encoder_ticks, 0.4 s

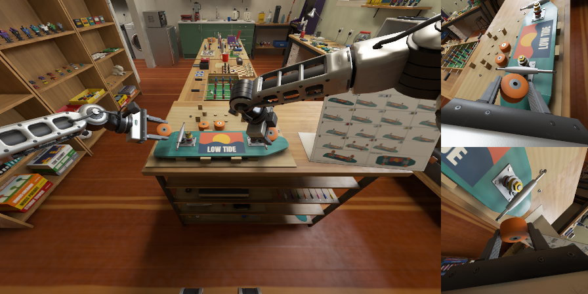R joints 107 16 -121 90 -100 92 7, 512 -172 143, 26 -56 -79, 84 -28 47, 53. L joints 71 60 -83 87 -59 35 -93, 564 214 119, 46 -67 -58, -83 -11 -54, 53. Torso joints 457. Base. Head 0 45. Camera 122 0 472, 71 0 -71, 0 -100 0
3261,2231,673,3071,908,3093,2124,53,2851,2726,1101,3042,1376,2449,987,53,457,0,0,2048,2047,2560

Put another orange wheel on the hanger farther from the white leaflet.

3191,2324,633,3391,503,3140,2793,43,2912,2824,1042,3267,1050,2457,804,43,456,0,0,2048,2045,2559
